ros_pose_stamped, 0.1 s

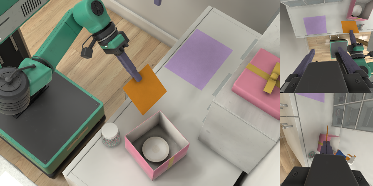R 481 89 157, 73 -5 -69, 68 -7 73, 0. L 453 257 351, 0 0 -100, 0 -100 0, 80. Camera 824 -370 1150, -27 38 -89, 80 61 1
right_pose: {position: {x: 0.4814, y: 0.0890, z: 0.1569}, orientation: {x: 0.677, y: 0.619, z: 0.275, w: 0.286}}
right_gripper: {position: 0.0000}
left_pose: {position: {x: 0.4530, y: 0.2573, z: 0.3513}, orientation: {x: 1.000, y: 0.000, z: -0.001, w: 0.001}}
left_gripper: {position: 0.0800}

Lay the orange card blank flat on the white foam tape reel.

right_pose: {position: {x: 0.5119, y: 0.0649, z: 0.1893}, orientation: {x: 0.703, y: 0.609, z: 0.244, w: 0.273}}
left_pose: {position: {x: 0.4530, y: 0.2575, z: 0.3513}, orientation: {x: 1.000, y: 0.000, z: 0.000, w: 0.000}}
